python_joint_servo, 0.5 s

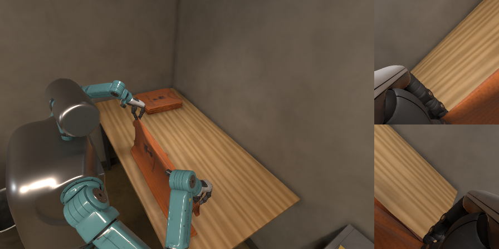R joints 44 56 -12 132 57 -104 41, 441 -307 1059, 0 0 -100, 100 1 0, 0, tips 17 35 125, 21 49 125, 3 47 125. L joints 60 72 -35 132 65 -89 50, 441 311 1059, -1 0 -100, -100 0 1, 0, tips 15 -33 125, 21 -48 125, 5 -49 126. Torso joints 301. Base. Camera 75 -666 1788, 48 65 -59, 84 -53 10
right.servo_j([0.772, 0.972, -0.204, 2.308, 0.996, -1.822, 0.723])
right.gripper.move(0.000)
right.move_thumb(0.017, 0.035, 0.125)
right.move_index(0.021, 0.049, 0.125)
right.move_middle(0.003, 0.047, 0.125)
left.servo_j([1.052, 1.259, -0.618, 2.301, 1.136, -1.545, 0.877])
left.gripper.move(0.000)
left.move_thumb(0.015, -0.033, 0.125)
left.move_index(0.021, -0.048, 0.125)
left.move_middle(0.005, -0.049, 0.126)
torso.move(0.301)
base.move(0.000, 0.000, 0.000)

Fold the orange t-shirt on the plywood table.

right.servo_j([0.772, 0.972, -0.204, 2.308, 0.996, -1.823, 0.722])
right.move_thumb(0.020, 0.075, 0.104)
right.move_index(0.018, 0.024, 0.112)
right.move_middle(0.006, 0.036, 0.118)
left.move_thumb(0.020, -0.073, 0.105)
left.move_index(0.018, -0.023, 0.111)
left.move_middle(0.005, -0.035, 0.118)
